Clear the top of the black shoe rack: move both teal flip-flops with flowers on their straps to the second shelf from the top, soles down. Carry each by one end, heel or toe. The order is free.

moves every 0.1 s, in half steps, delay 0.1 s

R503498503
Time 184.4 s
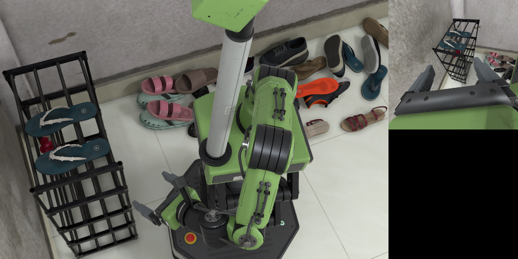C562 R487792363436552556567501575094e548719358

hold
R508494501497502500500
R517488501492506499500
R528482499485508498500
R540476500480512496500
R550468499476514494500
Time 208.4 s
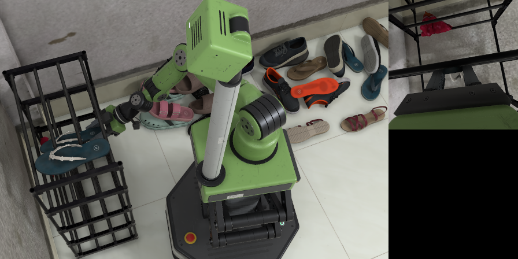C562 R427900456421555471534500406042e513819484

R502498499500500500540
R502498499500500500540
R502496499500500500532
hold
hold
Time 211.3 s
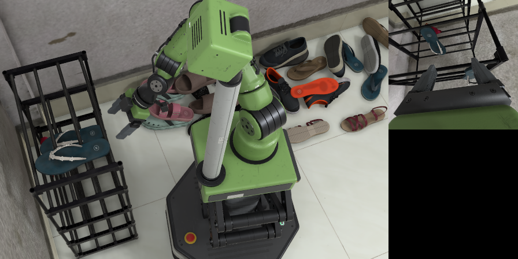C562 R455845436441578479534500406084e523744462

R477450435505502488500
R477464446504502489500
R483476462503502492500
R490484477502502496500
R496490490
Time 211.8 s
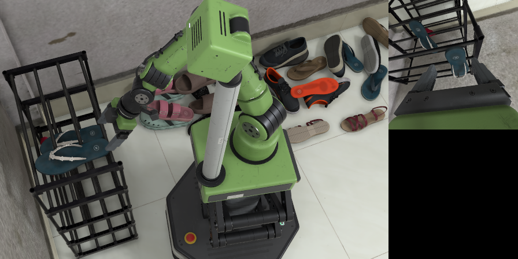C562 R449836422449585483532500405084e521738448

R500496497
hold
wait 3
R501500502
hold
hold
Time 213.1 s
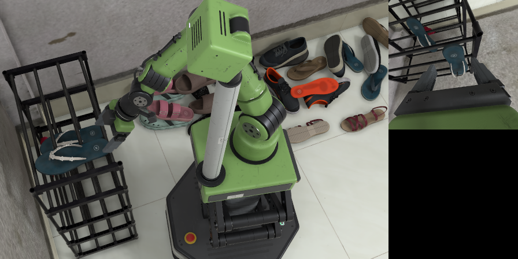C562 R448837421445582482531500405084e519740449

R485518492491504529500
R482522492491504532500
R482524492491504532500
R482526495492504528500
R485530495494504521500
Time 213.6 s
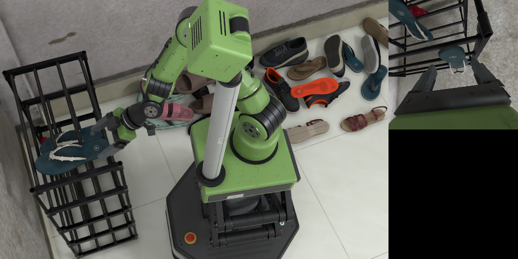C562 R443843419425563479528500404084e511752458

R485530495495502515500
R486526493496500511500
R490522495498500507500
R495514497500500506500
R497508497
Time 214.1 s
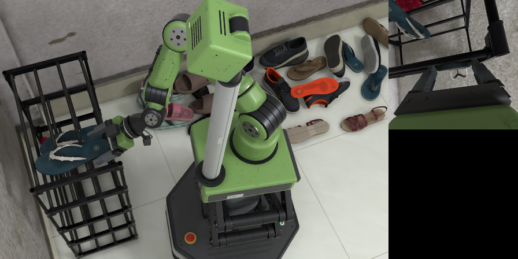C562 R439850418420555478527500404084e505764464

hold
R502500499
hold
hold
R502496499500500500495
hold
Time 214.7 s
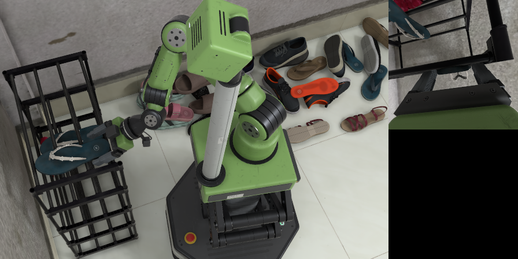C562 R439851418419555478527500404084e504767466

hold
hold
R502498499500500500495
hold
R503498500500500500495
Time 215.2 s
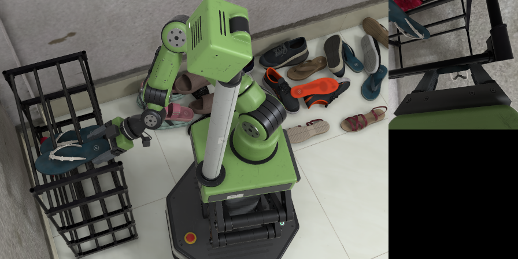C562 R439851418419555478527500404074e504767465

hold
R502498499500500500495
hold
R502496499500500500495
Re502506506
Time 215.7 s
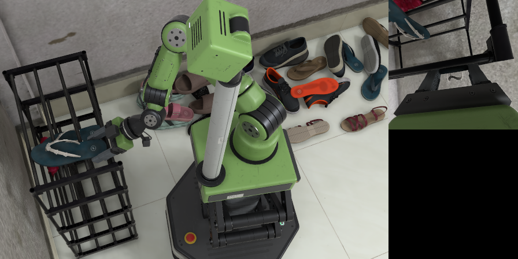C562 R439851418419555477527500404062e504767465

R503496500500500500495
R503496500497500500500
R502494499493500498495
R503492497486500496500
R503488497479500492495
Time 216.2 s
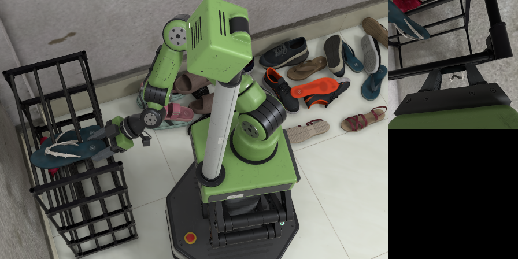C562 R439851418420555475527496404054e506768468

R502486499472500490500
R500484500468500488495
R501482502466502485500
R501482502464502486495
R500482500464502486500
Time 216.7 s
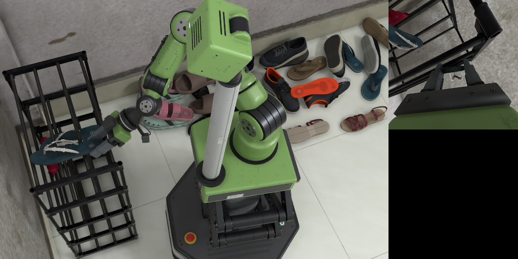C562 R439847418427555461523467409047e512768475

R500482500464502486495
R500480500464502486500
R500480503464504486495
R500482503464504486500
R500482503464504486495
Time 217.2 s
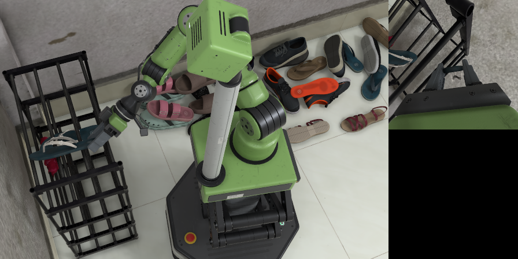C562 R438843419433549445514436425043e517772482

R497480503464504486505
R498480504467504486505
R500484503471504488500
R500484503476504491505
R498488501483502496500
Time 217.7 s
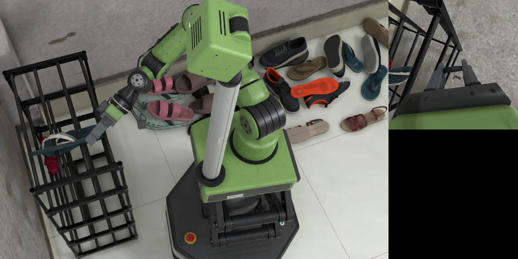C562 R437839420436539434502415447041e520778487

R500492500490500498500
R502496499494500500500
hold
hold
hold
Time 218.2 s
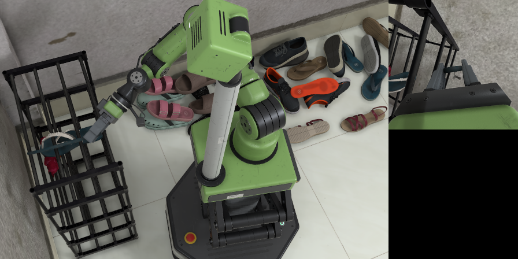C562 R437838420437536431500412453040e520780488

R507492502500498503500
R515486505500496506500
R533478511498492510500
R551474516495488512500
R569474527495486515500
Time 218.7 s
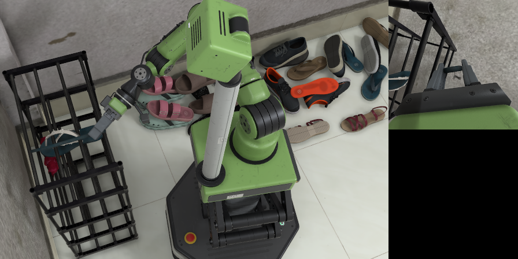C562 R443834423438531428508411455040e526780491

R584478533495484515500
R595486536495482512500
R600496538495482510500
R601506539495484507500
R602516538497486505500
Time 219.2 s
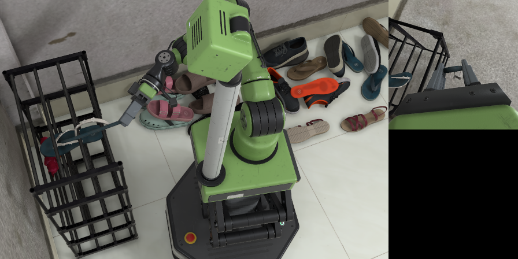C562 R465832432446522419523411461040e541780498

R600522538500486503500e571512515
R598530536500486500500
R593542536500488500500
R586552534500488497500
R568564529502490496500
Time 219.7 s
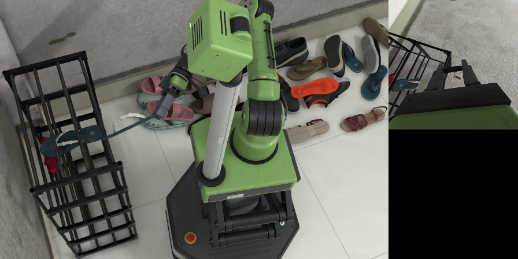C562 R492842444456521413528411464040e562784502

R545574521503492495500
R512580508505496493500
R480580496505500493500
R450570485505502496500
R428558478505506496500
